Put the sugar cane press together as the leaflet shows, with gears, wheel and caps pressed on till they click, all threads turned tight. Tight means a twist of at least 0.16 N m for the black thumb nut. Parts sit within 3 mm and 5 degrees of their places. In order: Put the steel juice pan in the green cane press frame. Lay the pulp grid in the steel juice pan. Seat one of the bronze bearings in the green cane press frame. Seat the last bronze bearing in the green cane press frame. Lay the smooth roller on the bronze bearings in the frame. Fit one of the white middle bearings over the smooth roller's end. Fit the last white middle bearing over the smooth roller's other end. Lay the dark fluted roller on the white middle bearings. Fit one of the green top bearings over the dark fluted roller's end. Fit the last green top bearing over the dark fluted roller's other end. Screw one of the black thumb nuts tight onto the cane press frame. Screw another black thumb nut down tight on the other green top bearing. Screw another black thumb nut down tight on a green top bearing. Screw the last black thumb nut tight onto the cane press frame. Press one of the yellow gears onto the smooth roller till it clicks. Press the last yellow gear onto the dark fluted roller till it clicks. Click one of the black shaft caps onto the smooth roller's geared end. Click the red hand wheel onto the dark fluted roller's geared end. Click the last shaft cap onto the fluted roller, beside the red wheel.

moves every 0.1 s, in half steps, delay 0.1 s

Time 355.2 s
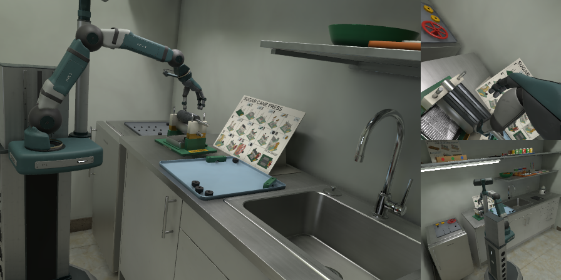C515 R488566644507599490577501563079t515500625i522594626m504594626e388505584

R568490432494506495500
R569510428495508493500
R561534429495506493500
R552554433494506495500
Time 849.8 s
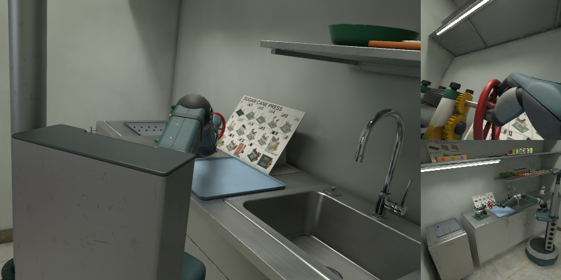C515 R509579612490536593541417537010t515529624i515563625m507545563e493543476

hold
hold
R500498498
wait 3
R498498500
R497498505
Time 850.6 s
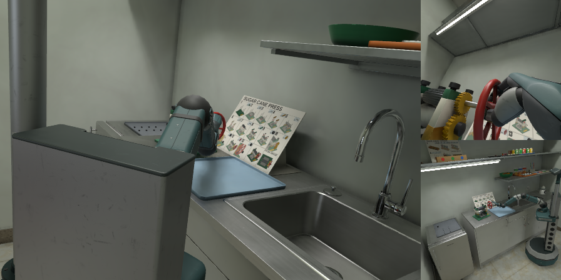C515 R509579612490536593541417537010t515529624i515563625m507545563e493543476

R495498507502500498500
R493496508
R493496508
R493498508500498500500
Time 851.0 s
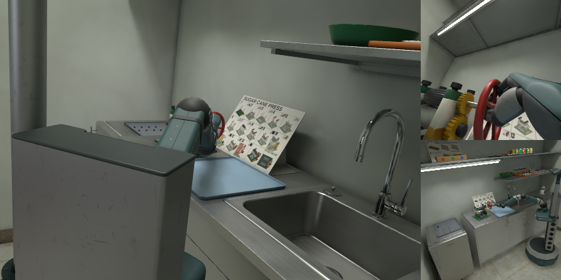C515 R508579614489535593540416537010t515529624i515563625m507545563e492545477

R493498508
R493496508
R492498510
R492500510500500498500t504528489
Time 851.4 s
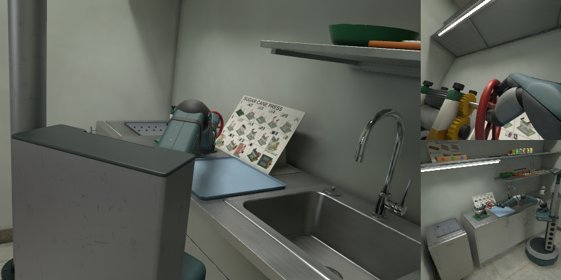C515 R506579615489536593540416537010t515529624i515563625m507545563e492547478

R493498508500500498500
R493498508
R493498508
R493498508500500500500
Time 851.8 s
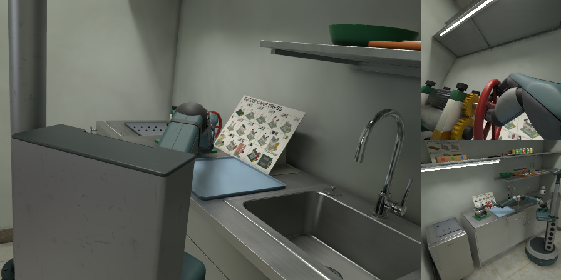C515 R505579618488536593539416537010t515529624i515563625m507545563e491549479

R493498508
R494498509500500500500
R493498508
R493498508500500498500
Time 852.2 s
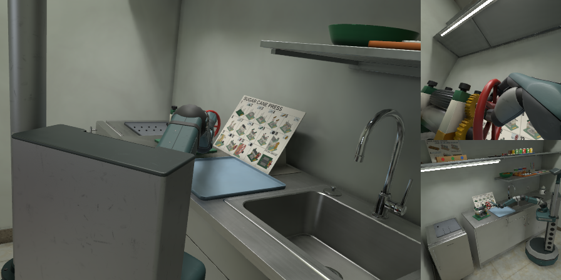C515 R503579619488536593539416538010t516529624i515563625m507545563e491551479

R493498508
R493498508500500500500
R494498509
R495498507500500500500
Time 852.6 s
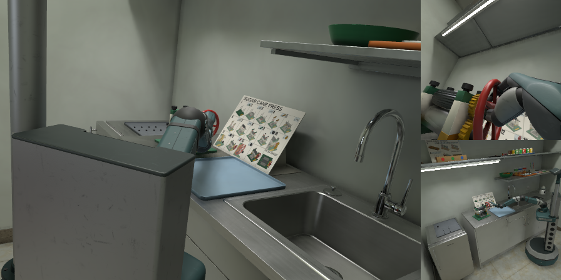C515 R502579621487536592538416538010t516529624i515563625m507545563e491552480

hold
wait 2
R498498500
R497498505t503527489
R495498507
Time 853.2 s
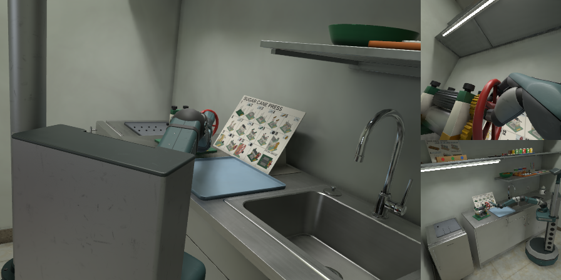C515 R501579622487536592538416538010t516529624i515563625m507545563e490554481

R493498508500500498500
R494498509t502526490i503483495
R494498509502500500500
R494500510
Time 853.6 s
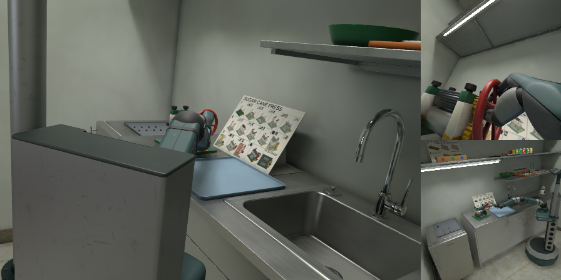C515 R501579623487536592537416539010t516528624i515562625m507545563e490555481

R493500508500498500500
hold
hold
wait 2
R498500502500500500500
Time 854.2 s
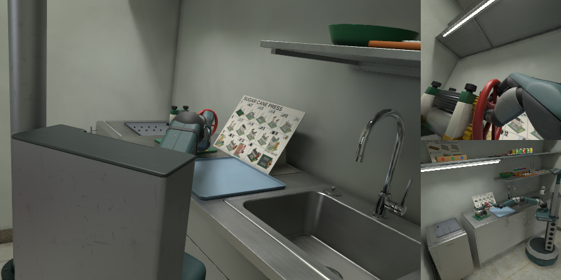C515 R501579623486536592538416538010t516528624i515562625m507545563e490556482

hold
hold
R497500503
R500498500
hold
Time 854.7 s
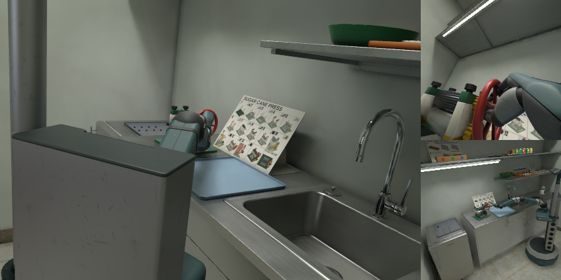C515 R501579623486536592538416538010t516528624i516562625m507545563e490556481

hold
hold
R500498500
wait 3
R500500500500500500500t502522492i502487496
Rt501509498i501495499
Rt500499500i500501500
Rt500497500i500503500
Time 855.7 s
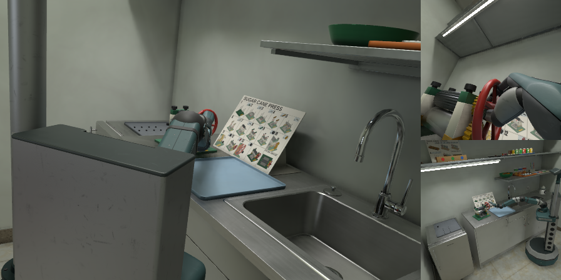C515 R501579623486536592538416538011t516527624i516563625m507545563e490555481

Rt500496500i500505500
Rt499489500i499514500m500500502
Ri500516500m500499506
Ri500516500
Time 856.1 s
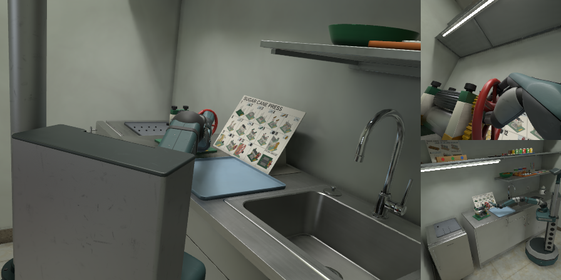C515 R501580623486536592538416538021t517521624i515570625m507545564e490555481

Rt497493500i500513500m500500506
Ri500511500m500500506
R500492498t495494500
R499488478m500500503
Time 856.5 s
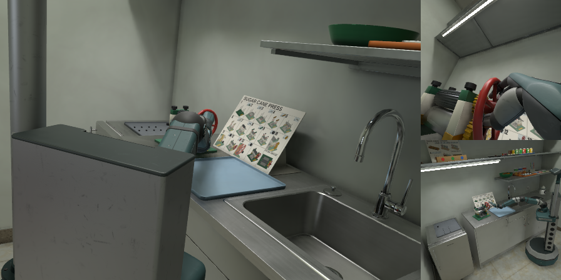C515 R501580623486536592539416538028t518517624i515578625m507544572e490556481

R503484454499502496500t495495500
R510482432499504494500t497499500i501504500
R520488422497506495500t500510499i501490499m500500499
R539498424489510488500t502520498i501478498m500500497
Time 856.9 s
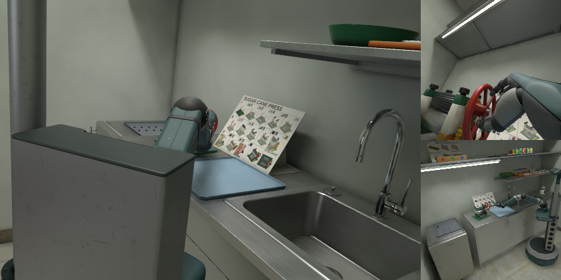C515 R503577612489536593538415537036t514513624i515584625m507544574e490545477

R559506430482514481500t501502500i499497500m500500501
R572512437477516478500i500503501
R576516443477516476500i499508501m500500502
R576516443474516475500
